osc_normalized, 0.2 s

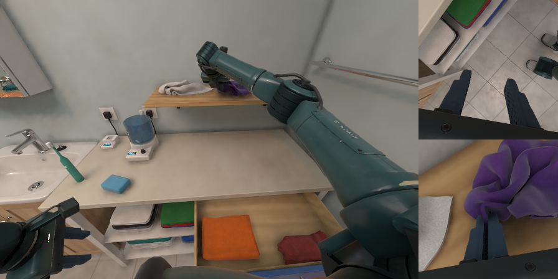R 731 -296 1233, 56 -48 -67, -64 -77 1, 3. L 331 223 1005, 23 -22 -95, -96 -23 -18, 45. Base. Head -19 36. Camera 113 -28 1415, 77 -26 -58, -32 -95 0

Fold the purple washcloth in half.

[-0.062, 0.009, 0.141, -0.004, 0.023, 0.068, 0.97, 0.024, -0.043, 0.028, -0.108, -0.012, -0.099, 0.08, 0.000, 0.000, 0.000, 0.000, 0.000]
